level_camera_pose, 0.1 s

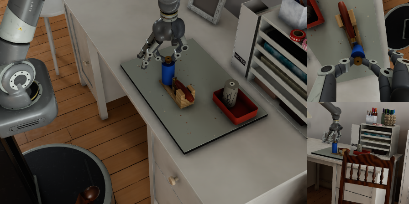R 38 900 1063, 0 100 0, -99 0 -13, 19, tips 0 -22 175, 30 95 176, 0 20 177, -30 102 174. Base. Camera 1051, -1 73 68, 100 2 0
R510725516500600500401500487019t500500500i500500500m500500500r500500500 B500500500

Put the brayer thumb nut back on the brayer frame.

R510725516500600500400500499005t500499500i500501500m500500501r500499500
